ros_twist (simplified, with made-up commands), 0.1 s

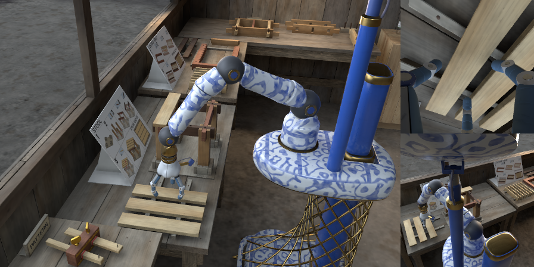R 542 188 800, 0 0 -100, 0 100 0, 93, tips 0 -55 147, 47 27 146, -47 27 146. Base. Camera 253 1371 1816, 12 -84 -53, -99 -16 3

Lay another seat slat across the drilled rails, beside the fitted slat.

twist: {linear: {x: -0.001, y: -0.004, z: -0.070}, angular: {x: 0.00, y: 0.00, z: 0.00}}
gripper: {position: 0.087}
thumb: {thumb_x: 0.000, thumb_y: 0.000, thumb_z: 0.000}
index: {index_x: -0.018, index_y: -0.014, index_z: 0.000}
middle: {middle_x: 0.024, middle_y: -0.012, middle_z: 0.000}
cmd_vel: {linear: {x: 0.000, y: 0.000}, angular: {z: 0.00}}
